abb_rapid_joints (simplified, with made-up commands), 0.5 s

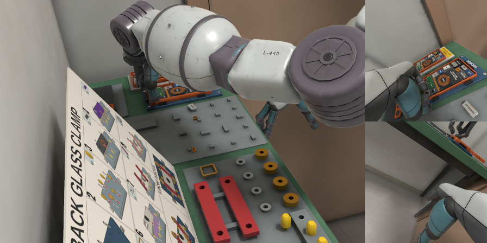R joints -16 13 -15 121 -6 -62 20, 351 -147 677, -9 -2 -100, 100 3 -9, 119, tips 21 -14 152, 30 130 154, 6 130 154. L joints 64 20 -64 78 69 -63 -29, 719 -65 871, -2 6 -100, -28 96 6, 2, tips 24 -42 134, 27 -73 136, 9 -55 83. Torso joints 553. Base. Camera 585 902 1407, 6 -84 -54, -99 1 -11
T_ROB_R: MoveAbsJ [-16.1,13.0,-14.8,120.8,-6.3,-61.8,19.5], v10, fine, tool0;
T_ROB_R: g_MoveTo 119.0;
T_ROB_R: Set_thumb [21.3,-13.7,151.9];
T_ROB_R: Set_index [29.9,129.6,153.6];
T_ROB_R: Set_middle [5.8,130.3,154.5];
T_ROB_L: MoveAbsJ [63.5,20.4,-63.6,77.7,69.4,-62.6,-29.0], v10, fine, tool0;
T_ROB_L: g_MoveTo 1.7;
T_ROB_L: Set_thumb [24.0,-41.6,133.7];
T_ROB_L: Set_index [26.8,-72.7,135.7];
T_ROB_L: Set_middle [8.8,-54.7,83.2];
Set_torso [553.0];
Set_base [0.0,0.0,0.0];

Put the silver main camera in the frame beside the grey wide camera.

T_ROB_R: Set_thumb [21.2,-13.5,151.9];
T_ROB_R: Set_index [30.0,129.5,153.6];
T_ROB_R: Set_middle [5.7,130.2,154.5];
T_ROB_L: MoveAbsJ [63.4,20.3,-63.6,77.5,69.3,-62.5,-29.1], v10, fine, tool0;
T_ROB_L: g_MoveTo 0.0;
T_ROB_L: Set_middle [8.8,-54.7,83.1];
Set_base [-0.1,0.0,0.0];
